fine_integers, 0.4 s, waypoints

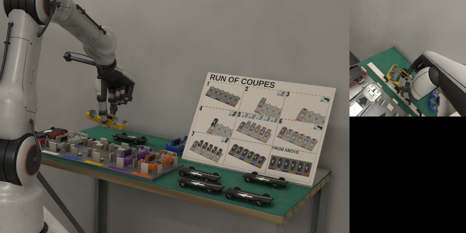R 507 445 95, 2 3 -100, 73 68 3, 31, tips 21 31 176, 22 103 178, 9 64 89, -15 61 80, -31 59 72. Base. Camera -260 -1224 497, 51 83 -21, 86 -51 5
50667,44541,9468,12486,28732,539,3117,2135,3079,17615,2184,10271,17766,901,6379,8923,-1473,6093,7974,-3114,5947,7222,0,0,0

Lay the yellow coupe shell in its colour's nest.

49501,41570,9507,18217,25712,-401,1601,2254,4937,17226,2341,8514,17416,902,6347,8908,-1467,6071,7980,-3026,5900,7265,5,2,0
